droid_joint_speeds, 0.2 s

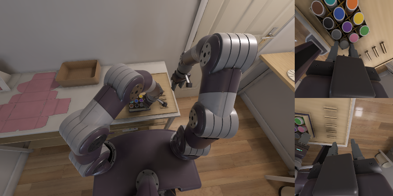R joints 11 9 23 106 1 42 -28, 404 -257 180, 1 1 -100, 28 -96 0, 44. L joints -48 24 36 91 -26 33 114, 359 -61 72, 18 16 -97, 70 -71 1, 36. Torso joints 705. Base. Camera 10 -11 746, 51 -7 -86, -13 -99 0

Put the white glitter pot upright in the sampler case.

[-0.01, 0.01, 0.00, -0.01, 0.00, 0.00, 0.01, 0.53, 0.23, -0.23, -0.13, 0.19, 0.17, 0.04, -0.65, 0.62, 0.000, 0.000, 0.000, 0.00]
